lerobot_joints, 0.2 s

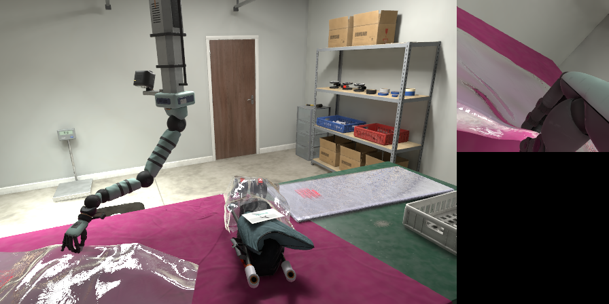R joints -74 34 59 -35 -41 3, 48 698 120, -7 24 -97, -28 93 25, 7, tips 12 25 124, 20 47 124, 5 48 126, -11 49 120, -36 85 110. Torso joints 312. Base. Camera -1230 1288 967, 53 -79 -31, -84 -55 -4
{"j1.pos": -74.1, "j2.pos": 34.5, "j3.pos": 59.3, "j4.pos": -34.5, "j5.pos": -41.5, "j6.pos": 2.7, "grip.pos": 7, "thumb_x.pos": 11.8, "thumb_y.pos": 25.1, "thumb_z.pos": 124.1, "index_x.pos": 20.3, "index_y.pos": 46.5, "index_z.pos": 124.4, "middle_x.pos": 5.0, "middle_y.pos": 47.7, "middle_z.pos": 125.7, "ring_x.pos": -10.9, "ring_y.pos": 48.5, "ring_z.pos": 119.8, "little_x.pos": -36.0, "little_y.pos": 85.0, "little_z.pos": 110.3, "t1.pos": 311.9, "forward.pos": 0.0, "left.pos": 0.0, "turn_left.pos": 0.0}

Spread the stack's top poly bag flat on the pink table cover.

{"j1.pos": -74.2, "j2.pos": 33.6, "j3.pos": 58.1, "j4.pos": -33.2, "j5.pos": -43.9, "j6.pos": 1.4, "grip.pos": 1, "thumb_x.pos": 18.3, "thumb_y.pos": 62.7, "thumb_z.pos": 109.1, "index_x.pos": 18.7, "index_y.pos": 28.8, "index_z.pos": 115.6, "middle_x.pos": 5.0, "middle_y.pos": 36.7, "middle_z.pos": 119.6, "ring_x.pos": -11.0, "ring_y.pos": 47.8, "ring_z.pos": 119.7, "little_x.pos": -36.7, "little_y.pos": 86.7, "little_z.pos": 109.3, "t1.pos": 311.9, "forward.pos": 0.0, "left.pos": -0.1, "turn_left.pos": 0.0}
